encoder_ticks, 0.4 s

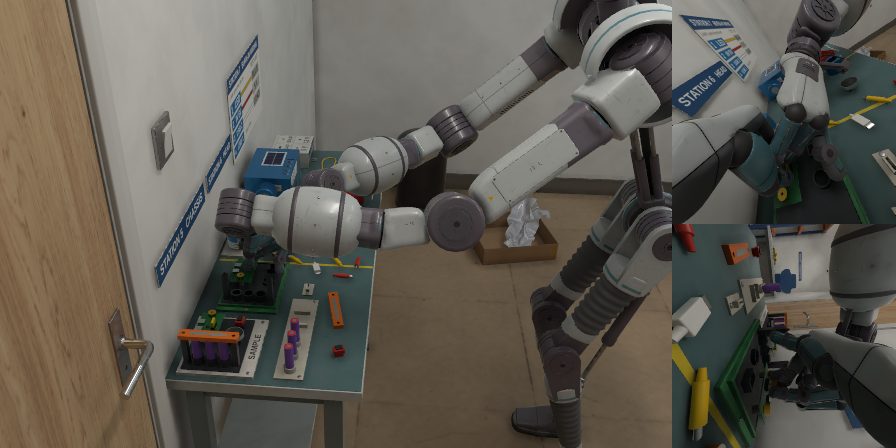R joints 61 5 -56 66 -116 17 98, 860 251 867, 80 26 -54, -11 95 30, 0, tips 82 107 103, 26 62 154, 9 55 93. L joints 66 20 -16 49 66 -85 -81, 865 259 857, 7 -7 -99, -20 98 -9, 4, tips 19 -39 153, 25 -71 155, 9 -56 79. Torso joints 517. Base. Camera 504 1614 1807, 10 -85 -52, -99 -11 -1
2740,2103,1416,2798,723,2243,3163,0,82,107,103,26,62,154,9,55,93,2804,2276,1864,2611,2800,1079,1131,4,19,-39,153,25,-71,155,9,-56,79,517,0,0,2048

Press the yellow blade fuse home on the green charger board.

2748,2102,1408,2782,746,2240,3147,0,36,52,96,27,42,146,9,54,92,2812,2273,1863,2595,2800,1081,1122,0,26,-73,140,31,-38,140,9,-56,79,516,0,0,2048
